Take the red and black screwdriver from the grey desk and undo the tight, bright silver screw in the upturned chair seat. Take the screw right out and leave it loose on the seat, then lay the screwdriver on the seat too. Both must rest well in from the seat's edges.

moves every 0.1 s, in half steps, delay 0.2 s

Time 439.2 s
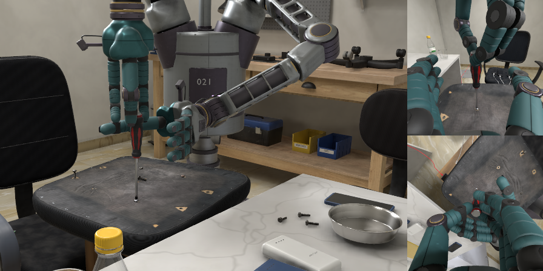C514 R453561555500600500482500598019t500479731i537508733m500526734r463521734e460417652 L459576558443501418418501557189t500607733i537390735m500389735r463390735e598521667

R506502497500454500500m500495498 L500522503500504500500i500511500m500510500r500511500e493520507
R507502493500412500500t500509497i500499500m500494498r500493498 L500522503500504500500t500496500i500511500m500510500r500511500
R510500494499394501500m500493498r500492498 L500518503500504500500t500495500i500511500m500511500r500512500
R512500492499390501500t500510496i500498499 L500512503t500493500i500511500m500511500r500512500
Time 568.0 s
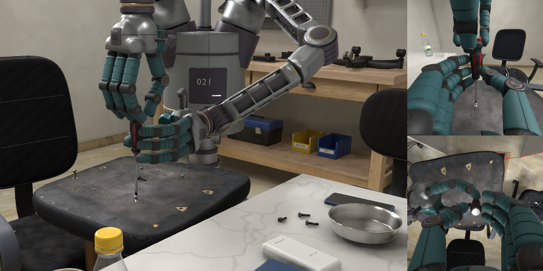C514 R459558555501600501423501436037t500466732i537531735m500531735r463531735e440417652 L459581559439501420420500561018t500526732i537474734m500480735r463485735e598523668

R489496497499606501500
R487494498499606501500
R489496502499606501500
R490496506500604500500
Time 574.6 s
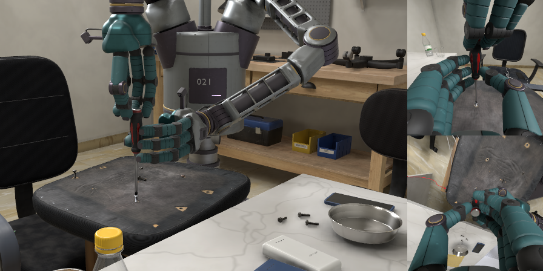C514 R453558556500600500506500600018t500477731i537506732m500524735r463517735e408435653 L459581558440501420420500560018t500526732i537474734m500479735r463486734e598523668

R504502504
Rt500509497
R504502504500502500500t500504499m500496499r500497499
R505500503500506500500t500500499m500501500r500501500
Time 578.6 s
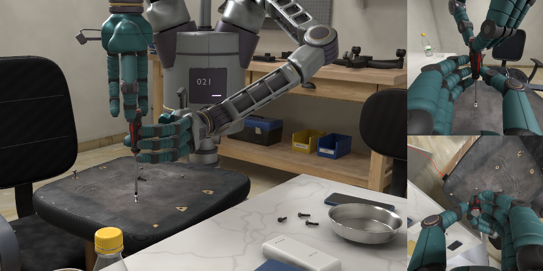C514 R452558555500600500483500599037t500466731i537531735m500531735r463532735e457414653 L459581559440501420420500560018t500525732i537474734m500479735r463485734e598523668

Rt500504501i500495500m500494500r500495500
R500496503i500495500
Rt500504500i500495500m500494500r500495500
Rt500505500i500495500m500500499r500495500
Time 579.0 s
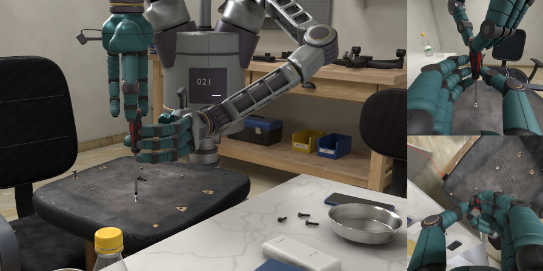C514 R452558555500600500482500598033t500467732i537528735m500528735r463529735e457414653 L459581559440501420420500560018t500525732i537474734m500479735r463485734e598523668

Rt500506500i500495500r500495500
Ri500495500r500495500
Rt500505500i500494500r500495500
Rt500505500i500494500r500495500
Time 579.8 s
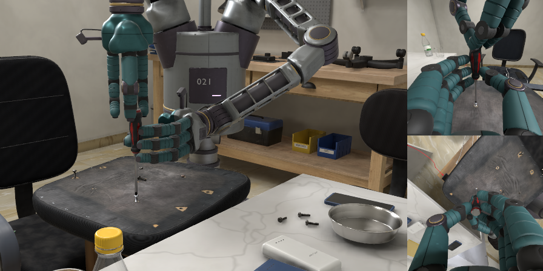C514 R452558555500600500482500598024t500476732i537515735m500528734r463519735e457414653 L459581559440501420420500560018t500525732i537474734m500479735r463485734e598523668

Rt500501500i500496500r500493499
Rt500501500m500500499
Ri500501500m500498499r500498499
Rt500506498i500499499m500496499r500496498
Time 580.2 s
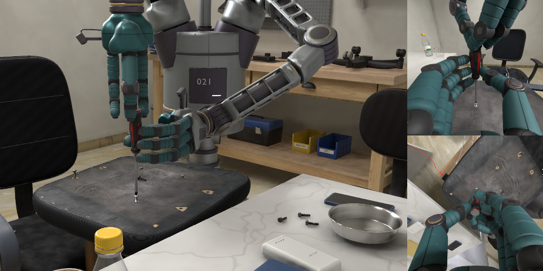C514 R452558555500600500482500598024t500474732i537509734m500527734r463516736e456414653 L459581558440501420420500560018t500525732i537473734m500479735r463485734e598523668

Rt500510496i500496498m500494499r500493497
Rt500513495i500495498m500493498r500492496
R501498501t500510496m500494498r500492497
R501502501t500511496r500492497e512518492
R503502500500476500500m500494498e516520491
R504502499499442501500m500493498r500491497
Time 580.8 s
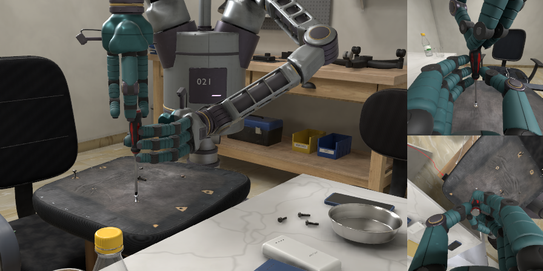C514 R453558555501600500481500598021t500476731i537505732m500526734r463515735e457414653 L459581558440501420420500560018t500525732i537473734m500479735r463485734e598523668

R507502496499422501500
R509502498500406500500
R513502499500394500500
R513502499499390501500
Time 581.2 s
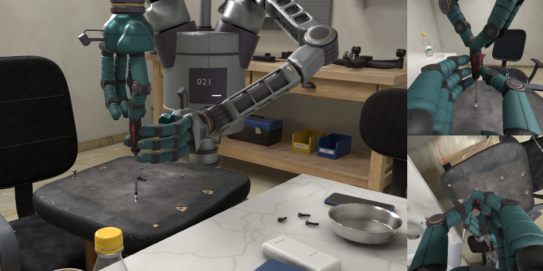C514 R454558554500600500433500574021t500477731i537505732m500526734r463515735e455416652 L459581559440501420420500560018t500526732i537474734m500480735r463486734e598523668

R514502501500390500500
R514502504499390499500
R514502506499390499500
R512502511499390499500 L500494503
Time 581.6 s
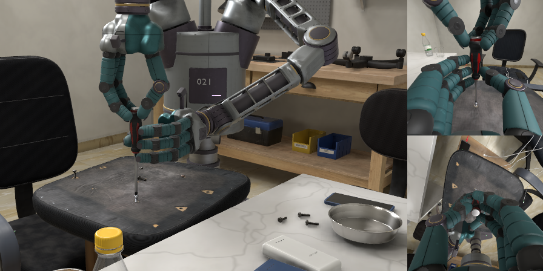C514 R456558553500600500400500501021t500477731i537505732m500526734r463514735e448417652 L459581559440501420420500560018t500526732i537475734m500480735r463486734e598523668

R512502513500392500500e459518493
R509502513500392500500e458518495
R506502513500390497500e461518495
R506502516500390497500e463516495
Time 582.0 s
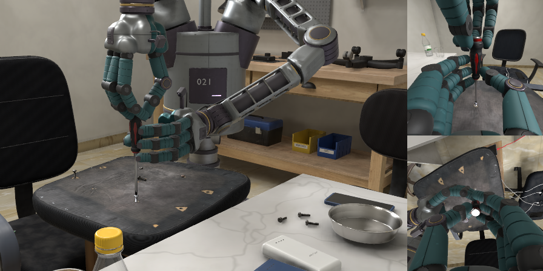C514 R458558555499600500432499427020t500477731i537505732m500526734r463515735e441417652 L459581559440501420420500560019t500527732i537475734m500480735r463486734e598523668

R503502516500390500500e462518496
R501502516500392500500
R499502517501394499500
R496502514501394499500
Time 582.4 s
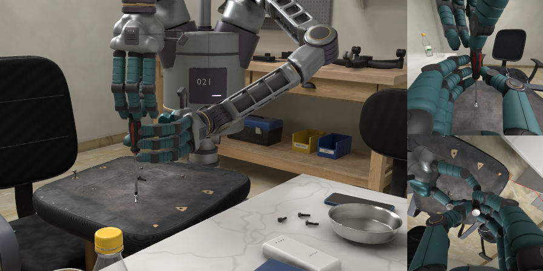C514 R459558557499600499508499400020t500477731i537505732m500526734r463515735e433417653 L459581559440501420420500560018t500527732i537475734m500480735r463486734e598523668

R495502512501394499500
R494502511501396499500
R492502509500398500500
R490502506500398500500
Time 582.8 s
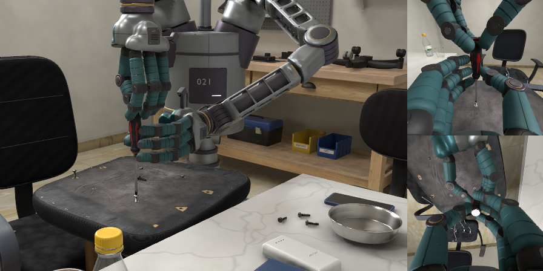C514 R458558559500600500577500436020t500477731i537505732m500526734r463515735e425419654 L459581559440501420420500560018t500526732i537475734m500480735r463486734e598523668

R493502507501398499500
R494502505501400499500
R493502501500400500500e469538493
R496502498500400500500
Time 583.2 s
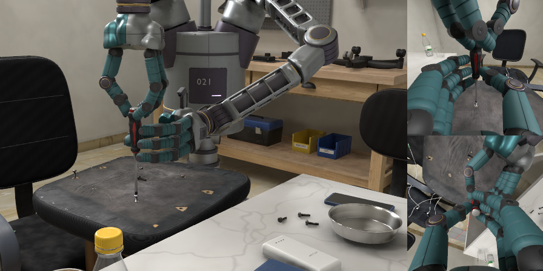C514 R455558560500600500600500507020t500477731i537505732m500526734r463515735e418423655 L459581559440501420420500560018t500526732i537475734m500480735r463486734e598523668

R497502497500400500500
R496502496500400500500
R497502494500402500500
R502502496500404500500
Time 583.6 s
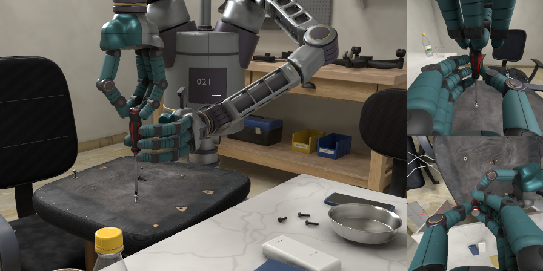C514 R453558558500600500568500573020t500477731i537505732m500525734r463514735e412428654 L459581559440501420420500560018t500526732i537475734m500480735r463486734e598523668

R506502495500404500500e488544489
R503502495500416500500e485548489
R504504499500452500500
R505502503499484499500
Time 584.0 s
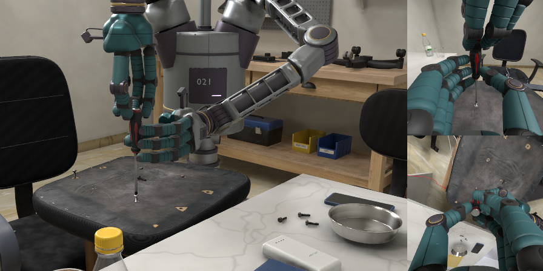C514 R453558556500600500506500600020t500477731i537505732m500525734r463514735e409435653 L459581559440501420420500560018t500526732i537474734m500480735r463486734e598523668

Lr500501500
hold
R505502503500502500500t500506498m500495498r500495498
R504500504500504500500t500501500m500499500r500499500
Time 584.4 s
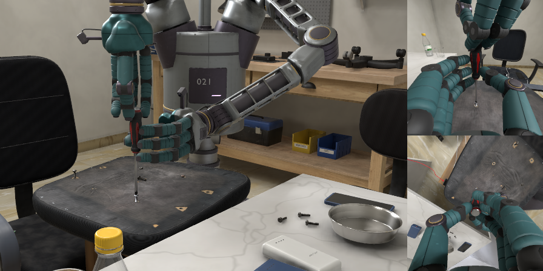C514 R453558556501600500499500600020t500477731i537505732m500525734r463514735e408435653 L459581559440500420420500560018t500526732i537474734m500480735r463486734e598523668

R503500506500518500500t500499500i500501500m500501500r500501500
R499498511500552500500t500499500i500502500m500502500r500501500
R496496517501582501500t500498500i500503500m500502500r500502500
R499494517501594501500t500498499i500504500m500502499r500502499e513488499
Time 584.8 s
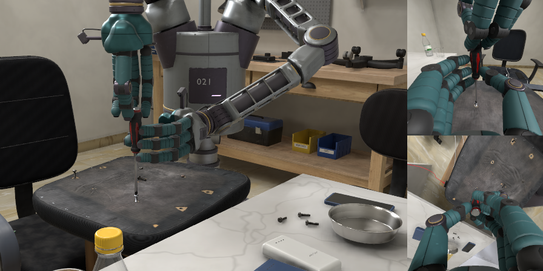C514 R452558556501600500518500598024t500475732i537505732m500527735r463516736e408434654 L459581559440501420420500560018t500526732i537474734m500479735r463486734e598523668

R505494514500594500500t500493500i500511501m500507500r500509499
R506496513500594500500t500488500i500520502m500509500r500514498
R509494510501594499500t500491501i500520502m500506501r500516499
R514494509501594499500t500496500i500515501m500501500r500508500
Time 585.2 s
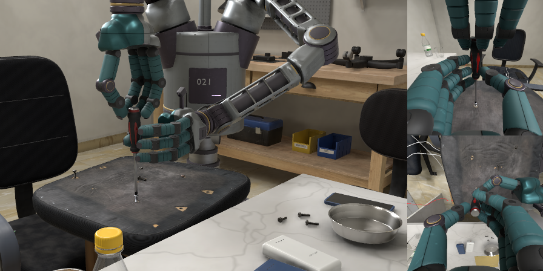C514 R453558559500600499584500554040t500466732i537520734m500535734r463527734e410428655 L459581559439501420420500561018t500526732i537474734m500479735r463486734e598523668

R512494508503596500500t500501500m500498500r500501500
R515494505503596500500t500502500m500496500r500498500
R513496502501596501500m500496500
R514496501500596500500e532498490
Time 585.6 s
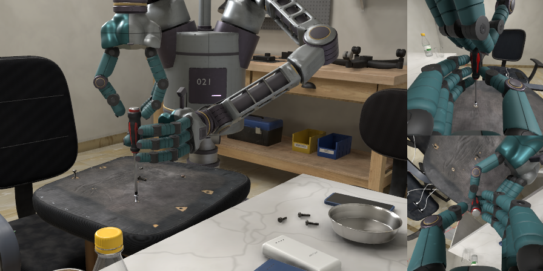C514 R455558560501600500600499492041t500465732i537530734m500534734r463532734e416423655 L459581559439501420420500561018t500526732i537474734m500479735r463486734e598523668

R513494499500598500500e532500490
R511494498500600500500e535498491
R512494495500600500500
R509496492501602499500
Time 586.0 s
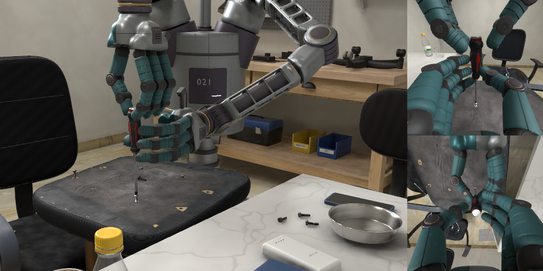C514 R458558559500600500559500419037t500466732i537531734m500531734r463532734e423420654 L459581559440501420420500560018t500526732i537474734m500479735r463486734e598523668

R508496491501602499500
R505496490500602500500
R503496489500604500500
R499496490500606500500
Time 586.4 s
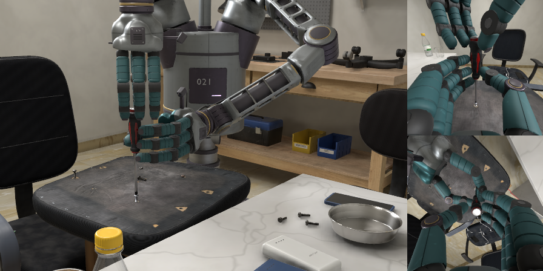C514 R459558557500600500494501400037t500466732i537531734m500531734r463532734e431418653 L459581559440501420420500561018t500526732i537474734m500479735r463486734e598523668

R496496490499606501500
R495496491499606501500e530508492
R492496494499606501500
R489496497500606500500
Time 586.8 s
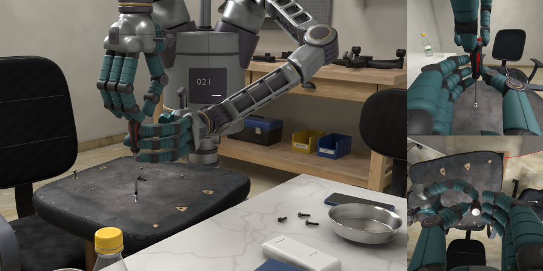C514 R458558554500600501422501437037t500466732i537531734m500531734r463532734e439418652 L459581559440501420420500560018t500526732i537474734m500479735r463486734e598523668

R489494497499606499500
R489496499499606501500
R489496502499606501500
R490496506499606501500
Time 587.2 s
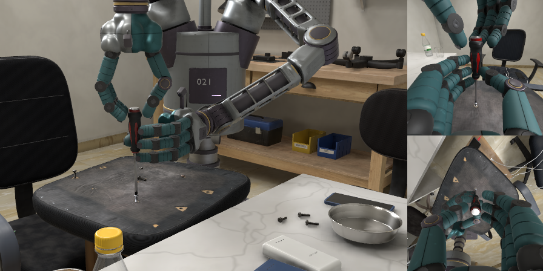C514 R455557553501600501401501515037t500466732i537531734m500531734r463532734e445417652 L459581559440501420420500560018t500526732i537474734m500479735r463486734e598523668

R487496509500606503500
R491496511501606501500
R494496511501606501500e533506498
R495498512500588503500
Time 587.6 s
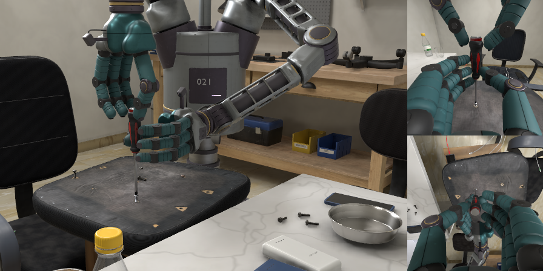C514 R452557555501600500453500588037t500466732i537531734m500531734r463532734e452415653 L459581559439501420420500561018t500526732i537474734m500479735r463486734e598523668

R497496508500546503500
hold
hold
hold
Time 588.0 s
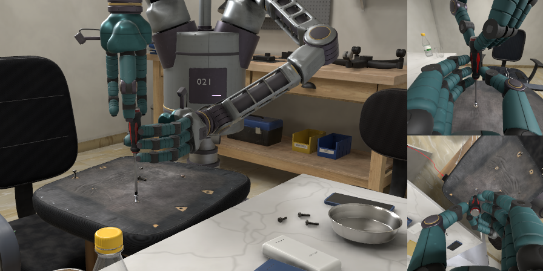C514 R452557556501600500483500599037t500466732i537531734m500531734r463532734e456414653 L459581559439501420420500561018t500526732i537474734m500479735r463486734e598523668

Rt500504500i500496500m500496500r500497500
Rt500505500m500495500r500496500
Ri500496500m500495500
Rt500505500i500496500m500495500r500496500
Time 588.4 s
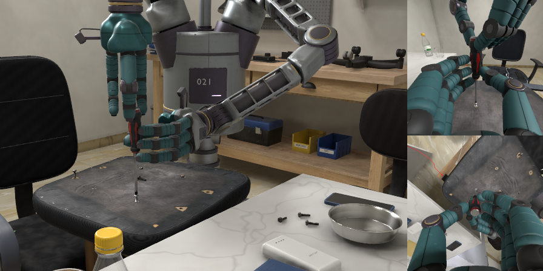C514 R452557556500600500482500598032t500469732i537528734m500528734r463529734e456414653 L459581559439501420420500561018t500526732i537474734m500479735r463486734e598523668

Rt500505500i500496500m500495500r500496500
Ri500496500m500495500
Rt500505500i500496500m500499500r500496500
Rt500499500i500496501r500496501
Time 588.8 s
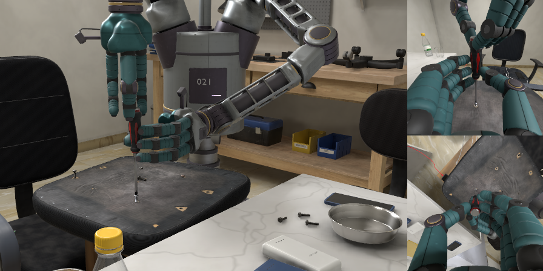C514 R452557556500600500482500598022t500473732i537524734m500524735r463525734e456414653 L459581559439501420420500561018t500526732i537474734m500479735r463486734e598523668

Ri500496501
Ri500495500r500496500
Ri500494500r500494500
Ri500494500
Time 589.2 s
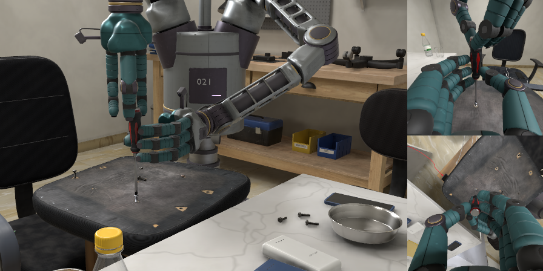C514 R452557556500600500482500598023t500473732i537518735m500524735r463520735e456414653 L459581559440501420420500560018t500526732i537474734m500479735r463486734e598523668

Ri500494500r500495500
Ri500494500r500500499
Rt500502499i500499499m500499499r500498499
Rt500506498i500499499m500497499r500497499
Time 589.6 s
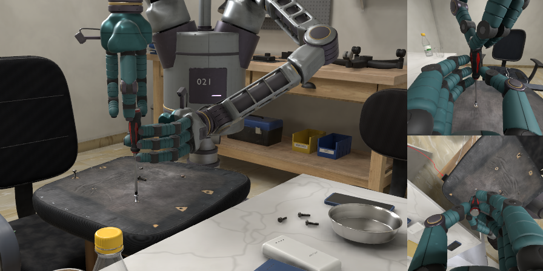C514 R452557556500600500481500598024t500472732i537512735m500524735r463517735e456414653 L459581559440501420420500560018t500526732i537474734m500479735r463486734e598523668

Rt500507498r500495499
R501496501t500507498i500498499m500496499
R501498501t500507498m500495499r500494498
R503502503i500498499
R501504501500488500500t500508497i500498499m500494498r500493497e515518492
R504504499500456500500t500509497i500498499r500493497
R506504495499430501500t500510496i500498499m500494498r500493497
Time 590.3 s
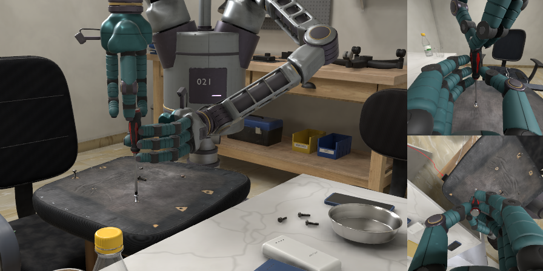C514 R452558556500600500480500598020t500475731i537510733m500523734r463517735e457414653 L459581559440501420420500560018t500526732i537474734m500479735r463486734e598523668

R506504495499412501500t500509497
R510502496500400500500m500493498
R511502498500392500500
R516502499500390500500
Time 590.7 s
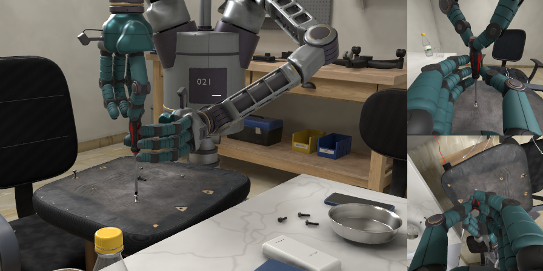C514 R453558554500600500432500573019t500476731i537508732m500523734r463516734e453416652 L459581559440501420420500560018t500526732i537475734m500480735r463486734e598523668

R514502504500390500500
R515502505499390499500 L501494501
R515502508500390497500
R513504512500390500500
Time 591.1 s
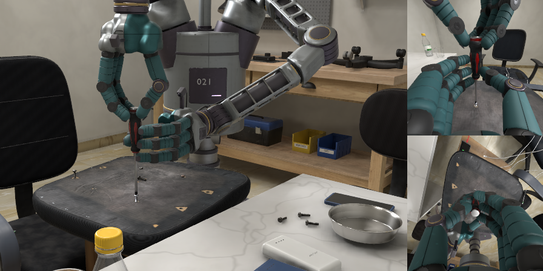C514 R455558553499600500400499499019t500476731i537508732m500523734r463516734e447417652 L459581559440501420420500560018t500526732i537475734m500480735r463486734e598523668

R512502513500390500500
R510502515500390500500
R508504515500390500500e461520495
R505502517501392499500
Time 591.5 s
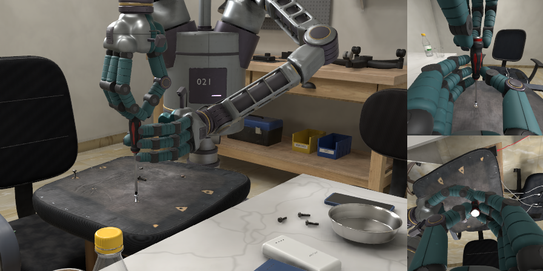C514 R459558554499600499442499419019t500476731i537508732m500523734r463516734e440417652 L459580559440501420420500560019t500527732i537475733m500480735r463486734e598523668

R503502519501392499500
R499504517500392500500
R496502517500394500500
R496502517501396499500
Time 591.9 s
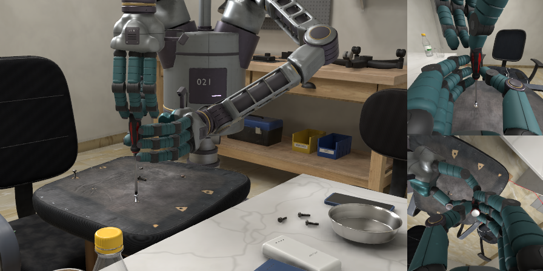C514 R459558557500600499510499400019t500476731i537508732m500523735r463517734e432418653 L459580559440501420420500560019t500527732i537475733m500480735r463486734e598523668

R495504515501396499500
R492502512500396500500
R494502511500398500500 L499496501
R494502508501400499500e464536492
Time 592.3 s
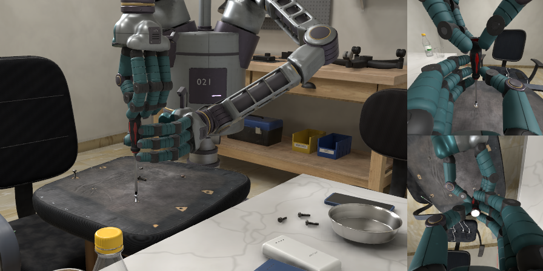C514 R458558559500600499578500437019t500477731i537508732m500523735r463517734e424419654 L459580559440501420420500560018t500526732i537475733m500480735r463486734e599523668

R491502505501400499500e465538491
R490504504500400500500e469536493
R494504503500398500500
R494502500500398500500
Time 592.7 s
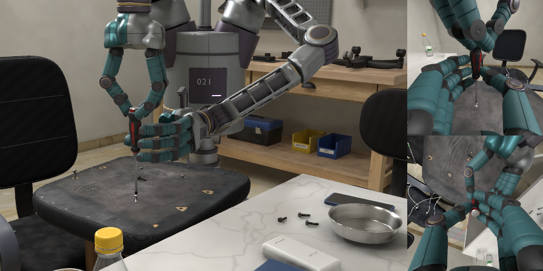C514 R455558560500600500600500508019t500476731i537508732m500523735r463517734e416423655 L459580559440500420420500560018t500526732i537475734m500480735r463486734e598523668

R495504497500400500500
R497504497500402500500
R497502494500404500500
R500504494500404500500
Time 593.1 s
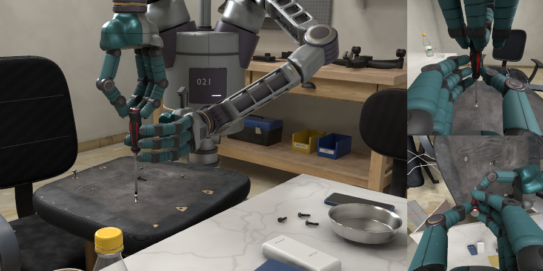C514 R453558559500600500567500575019t500476731i537508732m500523734r463516734e411428654 L459580558440500420420500560018t500526732i537474734m500480735r463486734e598523668

R503504495500406500500e484550488
R503502497500436500500t500508497m500492497r500494498
hold
R505504503499496499500
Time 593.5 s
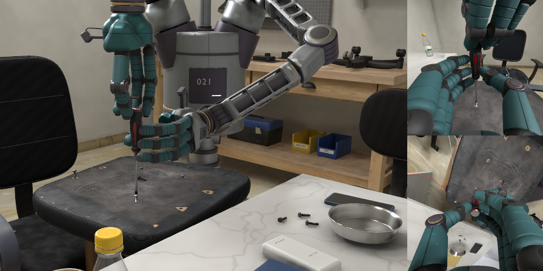C514 R453558557500600500504500600019t500476731i537508732m500523734r463516734e408435653 L459580558440501420420500560018t500526732i537474734m500480735r463486734e598523668

hold
R504502504
Rt500506498m500493498
R503502503500502500500t500503499m500497499r500498499
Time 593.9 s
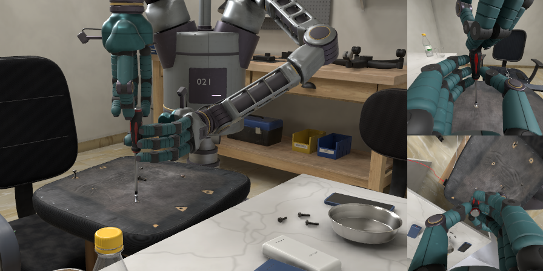C514 R453558556500600500499500600019t500476731i537508732m500523734r463516734e407435654 L459580558440500420420500560018t500526732i537474734m500479735r463486734e598523668

R504500504500508500500t500499500m500501500r500501500
R501498507500538500500t500499500i500501500r500501500
R498496513501572501500t500498500i500503500m500502500r500502500e510494499
R499494514501590501500t500498500i500504500m500502500r500502500 Lr500503499
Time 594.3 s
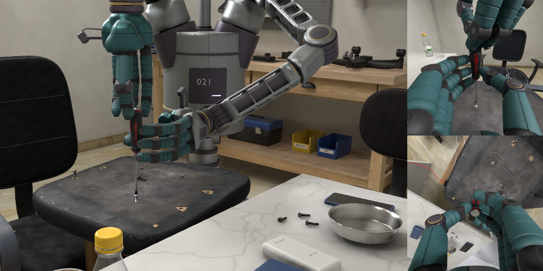C514 R452558557501600500512500599021t500475731i537508732m500524734r463518735e408434654 L459580558440500420420500560018t500526732i537474734m500479735r463486735e598523668

R504496513500596500500t500495500i500506500m500505500r500504499
R506494513500596500500t500490500i500516501m500509500r500512499
R509494510500594500500t500492501i500518502m500508500r500513499
R512494511501592499500t500496501i500515502m500504500r500508500
